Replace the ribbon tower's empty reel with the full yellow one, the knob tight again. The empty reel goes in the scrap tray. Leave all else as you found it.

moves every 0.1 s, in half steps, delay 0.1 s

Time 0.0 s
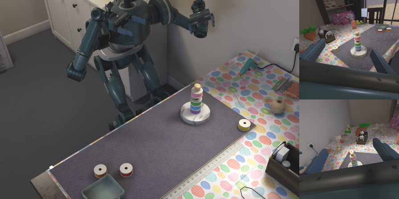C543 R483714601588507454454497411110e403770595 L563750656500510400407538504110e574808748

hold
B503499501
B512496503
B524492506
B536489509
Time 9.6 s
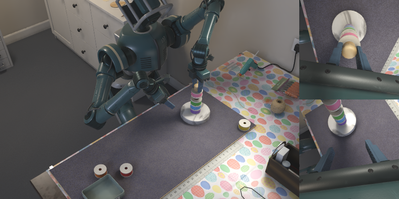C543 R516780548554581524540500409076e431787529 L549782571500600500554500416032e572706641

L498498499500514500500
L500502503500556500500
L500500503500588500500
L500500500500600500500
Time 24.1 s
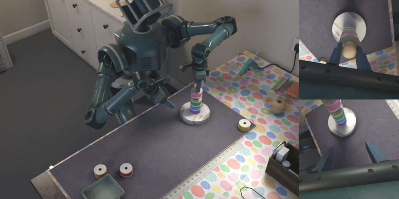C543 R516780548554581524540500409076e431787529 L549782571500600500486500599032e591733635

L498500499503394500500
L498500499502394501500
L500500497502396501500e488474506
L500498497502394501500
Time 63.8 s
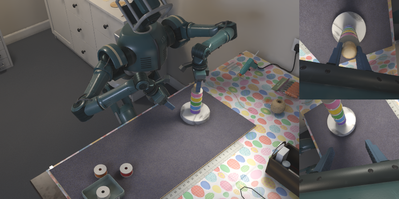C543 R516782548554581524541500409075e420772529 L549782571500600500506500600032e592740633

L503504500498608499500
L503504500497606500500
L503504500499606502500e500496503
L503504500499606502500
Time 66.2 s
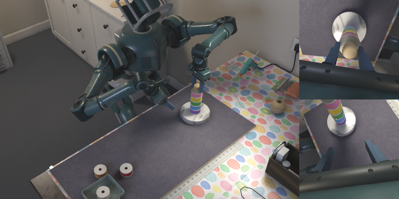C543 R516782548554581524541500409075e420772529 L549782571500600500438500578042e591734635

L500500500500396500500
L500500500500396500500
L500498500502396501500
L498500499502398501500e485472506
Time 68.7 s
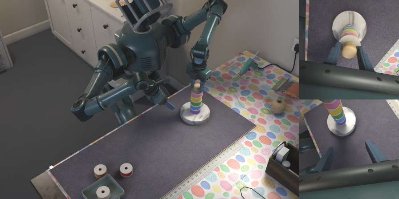C543 R516782548554581524541500409075e420772529 L549782571500600500571500429035e576710640

L503502500498588499500
L503502500497600500500
L503502500498602499500e521524496
L503502500498604499500
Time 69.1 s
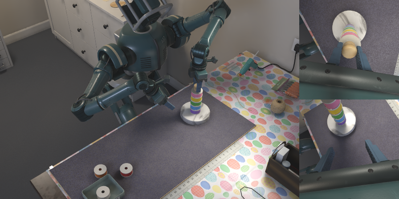C543 R516782548554581524540500409075e420772529 L549782571500600500513500401032e580714640

L504502498497602500500
L504502498496604499500
L504502498496602499500
L504502498497602500500
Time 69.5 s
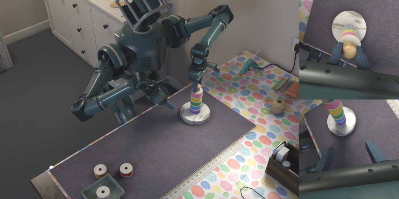C543 R516782548554581524540500409075e420772529 L549782571501600501438501421032e585720638

L502502497497604500500e514524498
L502502497496602502500
L502502497496604502500
L502502497499604502500
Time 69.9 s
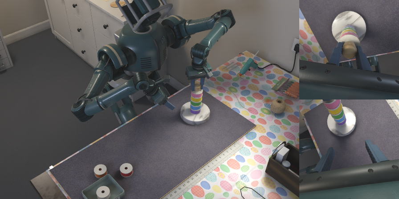C543 R516782548554581524540500409075e420773529 L549782571501600500401501488032e588726637

L502502497499604502500e511522496
L502502497499602502500
L501502498499602502500
L501502498499604502500
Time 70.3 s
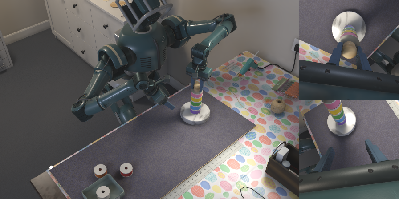C543 R516782548554581524541500409075e420773529 L549782571500600500422500563032e590731636

L501502498499604502500
L501504498497606500500e506518495
L501504498498604499500
L501504498498604499500
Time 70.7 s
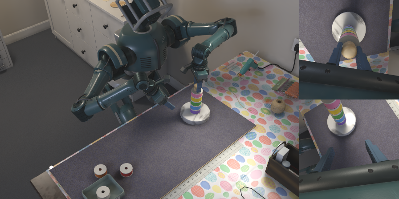C543 R516782548554581524541500409075e420772529 L549782571499600500490500600032e592736634

L501504498497604500500
L503504500497604500500
L503504500497604500500e502514497
L502504501498602499500
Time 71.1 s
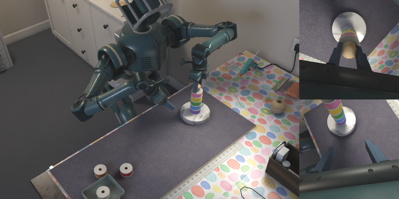C543 R515782548554581524541500409075e420772529 L549782571500600500564500577032e592740633

L502504501500602500500
L502504501500604500500
L503504502500600500500
L503504502500576500500
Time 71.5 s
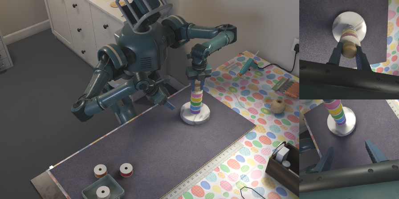C543 R516782548554581524540500409075e420773529 L549782571500600500600500508032e593743632

L504504501500548500510
L504504501500518500500
L502502501500486500500e500494503
L497500500500444500500
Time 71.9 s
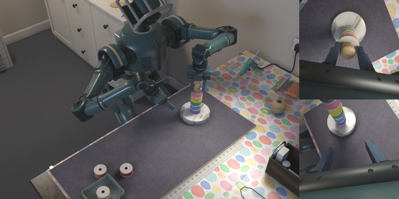C543 R516782548554581524541500409075e420773529 L550783571500600500598500481042e593746631

L497498500500410500500
L500500500502396501500
L500500500502394501500e498480506
L500500500500394500500
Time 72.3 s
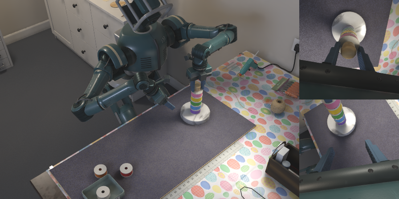C543 R516782548554581524541500409075e420772529 L549783571500600501589500546042e593743632

L500498500500392500500
L500500500502394501500
L498500499502394501500
L500500500500394500500e495478506
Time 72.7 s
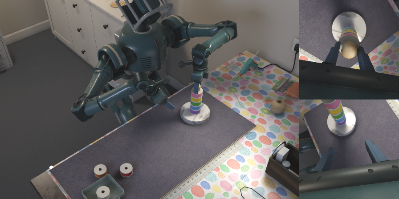C543 R516782548554581524541500409075e420772529 L549782571499600500528500596042e592739633

L500500500500392500500
L500500500502394501500
L500500500502394501500
L498498499503392500500e493474509
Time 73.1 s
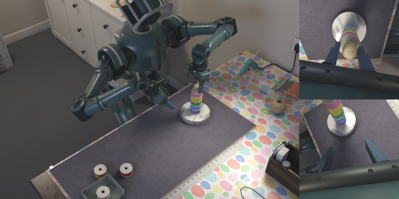C543 R516782548554581524541500409075e420772529 L549783571499600500450500586042e592735635

L500498500501394498500
L500500500500394500500
L499502502502400501500
L500500500502422501500
